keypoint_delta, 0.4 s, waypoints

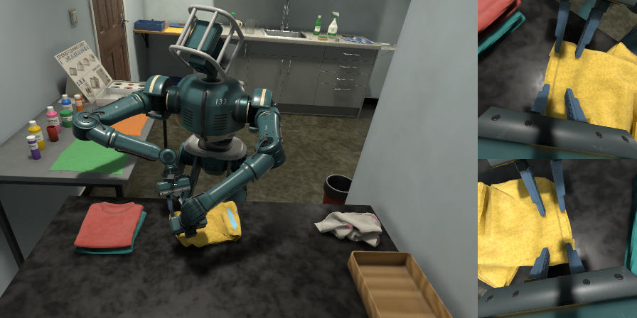R -162 781 874, 23 84 -48, -91 0 -42, 32. L -128 782 786, -22 85 48, 91 1 41, 30. Base. Camera 1540, 4 52 85, 100 -8 0

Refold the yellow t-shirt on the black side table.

R500503499503500504495501500 L500503500504500502496500498 B500500500
